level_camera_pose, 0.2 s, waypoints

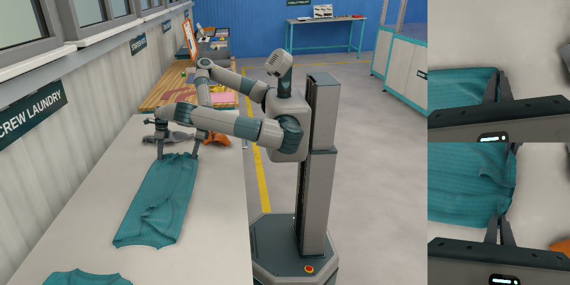R -163 813 1443, -35 94 -3, 4 4 100, 7. L -353 815 1457, -18 98 -4, 4 5 100, 7. Base. Camera 1632, -3 46 89, 100 6 0
R459703611465594497504504600007 L412704614482598496504505600007 B500500500

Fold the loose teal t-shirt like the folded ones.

R459704610466594497504504600007 L412705614482598495504505600006
